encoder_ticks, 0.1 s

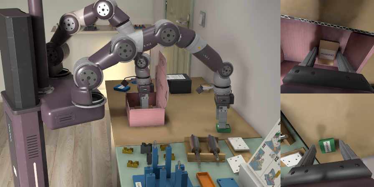R joints 21 55 5 69 -1 48 15, 554 -382 41, 4 -3 -100, 58 81 0, 76. L joints -39 33 21 97 -2 26 16, 379 -63 19, 4 -1 -100, 41 91 0, 64. Torso joints 603. Base. Camera -408 -1359 646, 48 81 -34, 86 -51 1
2286,2670,2109,2830,2034,2599,2223,76,1607,2428,2282,3155,2028,2347,2230,64,603,0,0,2048

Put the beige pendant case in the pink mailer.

2286,2696,2117,2818,2034,2575,2226,76,1606,2381,2266,3175,2030,2391,2228,69,603,0,0,2048
